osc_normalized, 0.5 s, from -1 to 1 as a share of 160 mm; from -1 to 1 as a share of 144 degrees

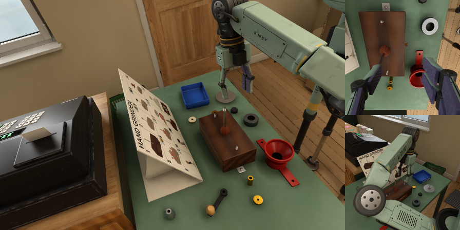R 553 -149 224, 3 18 -98, -98 19 0, 64. Base. Camera 915 273 672, -23 -69 -69, -87 46 -17

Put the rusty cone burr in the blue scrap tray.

[0.287, 0.057, -0.413, 0.022, -0.004, 0.001, -0.07, 0.000, 0.000, 0.000]
